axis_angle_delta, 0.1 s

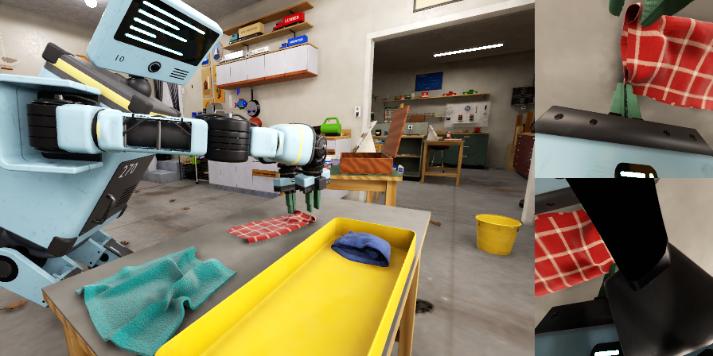R 673 -19 53, 9 18 -98, 88 45 16, 20. L 615 61 20, 6 -11 -99, -88 -47 0, 2. Base. Camera 449 -815 302, 9 98 -18, 100 -9 -2

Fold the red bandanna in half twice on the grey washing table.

right position: -3.2 -0.7 1.7; rotation: -0.77 0.64 0.08 0.9; gripper: 1.5
left position: 0.0 0.0 -0.1; rotation: 0.72 0.69 0.07 0.1; gripper: 0.0
base: 0.0 0.0 0.0
